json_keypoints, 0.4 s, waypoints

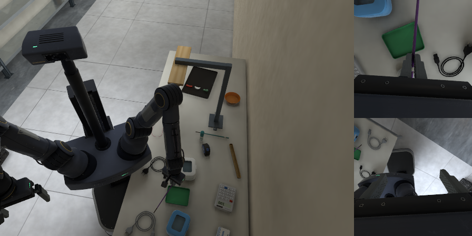R 371 -246 580, 0 0 -100, 0 -100 0, 110. L 326 276 152, 2 -3 -100, -86 -51 0, 5. Base. Camera 778 74 1334, -56 27 -79, 41 91 2
{"right": {"points": [371.3, -246.2, 699.8, 371.1, -181.1, 579.8, 371.1, -311.1, 579.8]}, "left": {"points": [324.1, 280.4, 271.8, 315.4, 269.8, 151.9, 337.1, 282.7, 151.8]}, "base": [0.0, 0.0, 0.000]}

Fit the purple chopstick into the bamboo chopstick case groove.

{"right": {"points": [371.3, -245.8, 699.8, 371.1, -180.8, 579.8, 371.1, -310.8, 579.9]}, "left": {"points": [258.7, 419.0, 299.9, 263.8, 407.3, 180.2, 278.1, 421.2, 181.1]}, "base": [-0.1, 0.0, 0.000]}
